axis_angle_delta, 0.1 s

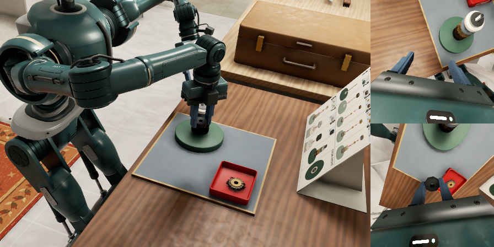R 486 -99 1040, 0 1 -100, 71 70 1, 32. L 386 207 1011, 43 -26 -87, -52 -85 -1, 88. Base. Camera 689 -942 1636, -23 79 -57, 94 34 8

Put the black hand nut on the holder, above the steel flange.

right position: -1.1 4.7 0.5; rotation: 0.00 0.00 1.00 6.5; gripper: 0.0
left position: -0.2 3.6 0.8; rotation: 0.86 0.38 0.34 0.3
base: 0.0 0.0 0.0
